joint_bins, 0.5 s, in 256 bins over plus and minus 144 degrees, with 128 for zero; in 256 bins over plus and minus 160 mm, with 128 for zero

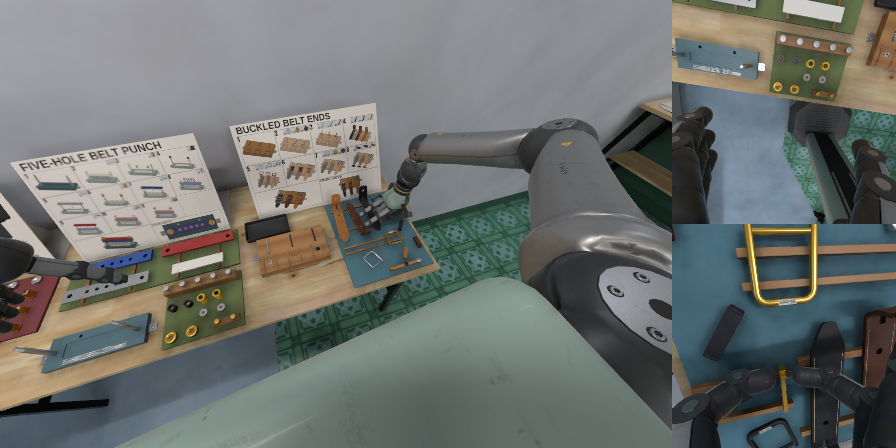R joints 83 56 -114 77 -55 13 28, 534 -401 21, 0 21 -98, 7 98 21, 13, tips 0 -16 129, 23 100 131, 0 15 131, -23 103 129. L joints 152 61 -136 128 -84 28 -123, 400 338 347, 0 0 -100, 0 -100 0, 126, tips 0 76 145, 23 -74 147, 0 -74 147, -23 -74 147. Torso joints 791. Base. Head -22 54. Camera 123 -28 707, 54 -22 -81, -37 -93 0

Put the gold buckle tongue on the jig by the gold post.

128 128 128 128 128 128 128 8 128 132 128 128 128 128 128 124 128 128 128 128 128 128 128 128 128 128 128 255 128 128 128 128 128 128 128 128 128 128 128 128 128 128 128 128 128 128
